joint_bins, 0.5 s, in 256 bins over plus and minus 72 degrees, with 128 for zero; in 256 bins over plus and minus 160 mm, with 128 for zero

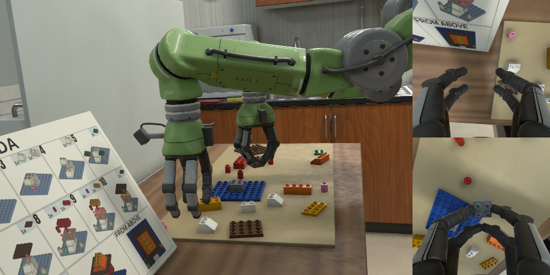R joints -19 23 -7 95 123 143 -75, 501 -57 71, 0 -1 -100, -80 -60 1, 25, tips 18 -18 147, 18 23 147, -18 6 142, -18 -5 142. L joints 17 0 55 46 135 127 -147, 528 336 99, 0 0 -100, 9 -100 0, 50, tips 18 33 146, 18 -33 146, -18 -33 146, -18 33 146. Torso joints 773. Base. Camera 234 1015 366, 35 -92 -20, -94 -34 -8

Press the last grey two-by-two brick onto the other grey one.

114 149 124 101 143 107 205 20 128 128 128 128 128 128 128 128 128 128 128 128 128 128 128 128 128 128 128 101 128 128 128 128 128 128 128 128 128 128 128 128 128 128 128 128
